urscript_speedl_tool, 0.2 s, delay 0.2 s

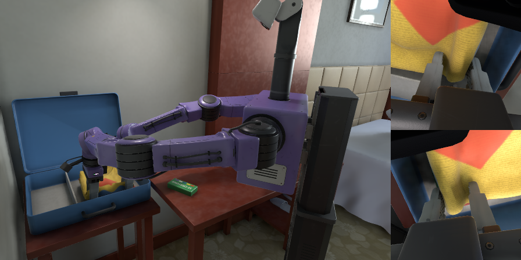R -248 519 861, -13 99 7, -55 -13 83, 34. L -355 518 791, -13 99 7, 55 13 -83, 34. Base. Camera 587, 1 32 95, 100 -4 0

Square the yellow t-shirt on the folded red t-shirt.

speedl(in_tool([0.000, 0.002, -0.002, 0.00, 0.00, 0.00]), a=5) # right
rq_move(163) # right
speedl(in_tool([0.000, 0.000, 0.000, 0.00, 0.00, 0.00]), a=5) # left
rq_move(164) # left
set_base([0.000, 0.000, 0.00])
